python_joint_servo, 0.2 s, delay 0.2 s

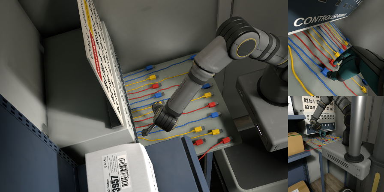R joints 1 39 12 99 -52 62 130, 493 -40 891, -1 1 -100, 3 -100 -1, 14, tips 13 21 105, 12 58 106, 5 37 62. Torso joints 579. Base. Camera 509 484 1883, 2 -55 -84, -96 23 -17
arm.servo_j([0.024, 0.681, 0.216, 1.724, -0.903, 1.080, 2.274])
arm.gripper.move(0.014)
arm.move_thumb(0.013, 0.021, 0.105)
arm.move_index(0.012, 0.058, 0.106)
arm.move_middle(0.005, 0.037, 0.062)
torso.move(0.579)
base.move(0.000, 0.000, 0.000)

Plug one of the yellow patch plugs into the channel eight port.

arm.servo_j([0.013, 0.696, 0.207, 1.723, -0.908, 1.076, 2.315])
arm.move_thumb(0.013, 0.020, 0.105)
arm.move_middle(0.005, 0.036, 0.062)
